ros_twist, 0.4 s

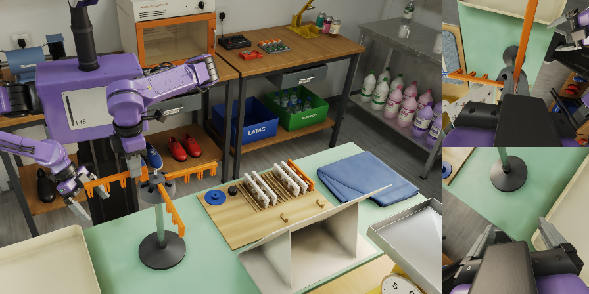R 391 -61 130, 35 44 -83, 78 -62 -1, 94. L 531 59 359, 0 0 -100, -99 -13 0, 11. Base. Camera 1311 -13 1006, -74 29 -60, 34 94 3

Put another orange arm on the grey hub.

right_twist: {linear: {x: 0.000, y: 0.000, z: 0.000}, angular: {x: 0.00, y: 0.00, z: 0.00}}
right_gripper: {position: 0.094}
left_twist: {linear: {x: 0.002, y: 0.002, z: -0.015}, angular: {x: 0.00, y: 0.00, z: 0.00}}
left_gripper: {position: 0.000}
cmd_vel: {linear: {x: 0.000, y: 0.000}, angular: {z: 0.000}}
